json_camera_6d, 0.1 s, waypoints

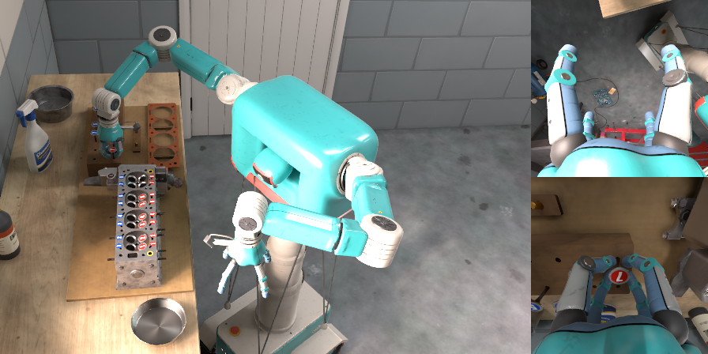R -522 -84 2010, -8 74 67, -60 50 -62, 21, tips 0 -16 123, 14 0 124, 0 18 123, -17 0 123. L -48 232 1412, -7 73 68, -66 -55 51, 126, tips 0 73 123, 73 0 123, 0 -73 123, -73 0 123. Base. Camera 1441, 8 -73 -68
{"right": {"position": [-0.522, -0.084, 2.010], "rotation": [0.798, 0.448, -0.402, -0.597, 0.503, -0.624], "gripper": 0.021, "thumb": [0.000, -0.016, 0.123], "index": [0.014, 0.000, 0.124], "middle": [0.000, 0.018, 0.123], "ring": [-0.017, 0.000, 0.123]}, "left": {"position": [-0.048, 0.232, 1.412], "rotation": [-0.746, 0.411, -0.524, -0.662, -0.546, 0.514], "gripper": 0.126, "thumb": [0.000, 0.073, 0.123], "index": [0.073, 0.000, 0.123], "middle": [0.000, -0.073, 0.123], "ring": [-0.073, 0.000, 0.123]}, "base": [0.000, 0.000, 0.000]}

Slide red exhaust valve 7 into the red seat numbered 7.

{"right": {"position": [-0.522, -0.086, 2.008], "rotation": [0.799, 0.438, -0.413, -0.599, 0.508, -0.620], "gripper": 0.012, "thumb": [0.000, -0.011, 0.123], "index": [0.008, 0.000, 0.123], "middle": [0.000, 0.013, 0.123], "ring": [-0.011, 0.000, 0.123]}, "left": {"position": [-0.048, 0.232, 1.412], "rotation": [-0.746, 0.410, -0.525, -0.662, -0.546, 0.514], "gripper": 0.126, "thumb": [0.000, 0.073, 0.123], "index": [0.073, 0.000, 0.123], "middle": [0.000, -0.073, 0.123], "ring": [-0.073, 0.000, 0.123]}, "base": [0.001, 0.000, 0.000]}
